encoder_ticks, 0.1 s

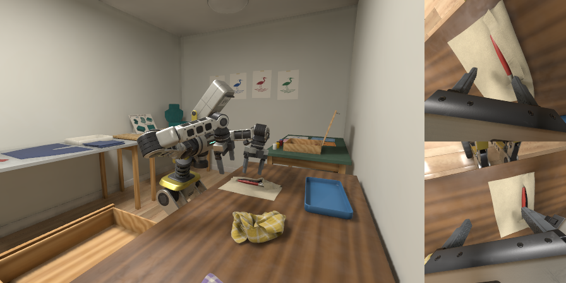R joints 139 75 -110 128 -55 89 -124, 305 -230 941, 6 29 -96, 1 96 29, 110. L joints 97 4 -81 85 104 -92 39, 380 -87 877, -12 -16 -98, 68 71 -20, 77. Torso joints 236. Base. Camera 669 -1086 1203, -45 88 -17, 89 46 0
3634,2896,802,3500,1418,3060,640,110,3153,2096,1125,3016,3236,1006,2493,77,236,0,0,2048

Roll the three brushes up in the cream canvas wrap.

3633,2896,802,3500,1418,3060,640,110,3152,2100,1127,3020,3228,986,2403,77,236,0,0,2048
